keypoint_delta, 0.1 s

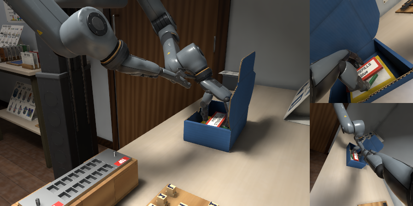R -20 204 570, 15 99 9, 85 -17 50, 28, tips 58 103 74, 33 142 96, 6 153 101, -22 144 97. L 199 330 743, 0 100 -1, -86 0 52, 57, tips 17 -10 124, 27 -84 124, 6 -83 124, -16 -82 121. Base. Camera 376, 0 34 94, 100 1 0

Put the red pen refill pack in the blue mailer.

R501500499496502499503500503r500501499 L501499500503500499495501504t500498500i500500501m500498500r500502500 B500500500
